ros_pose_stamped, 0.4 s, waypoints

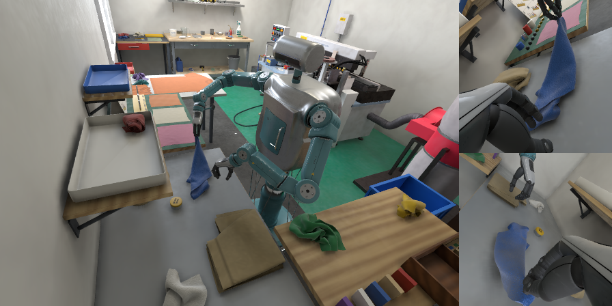R 456 -271 151, 5 9 -99, 49 86 11, 0, tips 15 40 125, 21 46 124, 5 53 127. L 433 99 128, 0 0 -100, -72 70 0, 31, tips 15 -24 125, 21 -70 125, 4 -69 126. Base. Camera 751 825 860, -34 -73 -59, -92 38 7
right_pose: {position: {x: 0.4565, y: -0.2713, z: 0.1514}, orientation: {x: 0.255, y: 0.965, z: 0.052, w: 0.011}}
right_gripper: {position: 0.0000}
right_thumb: {thumb_x: 0.0148, thumb_y: 0.0401, thumb_z: 0.1250}
right_index: {index_x: 0.0208, index_y: 0.0461, index_z: 0.1242}
right_middle: {middle_x: 0.0047, middle_y: 0.0526, middle_z: 0.1266}
left_pose: {position: {x: 0.4326, y: 0.0991, z: 0.1276}, orientation: {x: 0.388, y: -0.922, z: -0.001, w: 0.002}}
left_gripper: {position: 0.0305}
left_thumb: {thumb_x: 0.0148, thumb_y: -0.0238, thumb_z: 0.1246}
left_index: {index_x: 0.0213, index_y: -0.0695, index_z: 0.1254}
left_middle: {middle_x: 0.0043, middle_y: -0.0691, middle_z: 0.1256}
base: {forward: 0.0000, left: 0.0000, turn_left: 0.000}

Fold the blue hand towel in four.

right_pose: {position: {x: 0.4564, y: -0.2713, z: 0.1514}, orientation: {x: 0.255, y: 0.965, z: 0.052, w: 0.011}}
right_thumb: {thumb_x: 0.0190, thumb_y: 0.0746, thumb_z: 0.1075}
right_index: {index_x: 0.0186, index_y: 0.0274, index_z: 0.1140}
right_middle: {middle_x: 0.0049, middle_y: 0.0399, middle_z: 0.1195}
left_pose: {position: {x: 0.4350, y: 0.0419, z: 0.0950}, orientation: {x: 0.354, y: -0.935, z: 0.001, w: 0.002}}
left_thumb: {thumb_x: 0.0150, thumb_y: -0.0233, thumb_z: 0.1243}
left_index: {index_x: 0.0213, index_y: -0.0689, index_z: 0.1256}
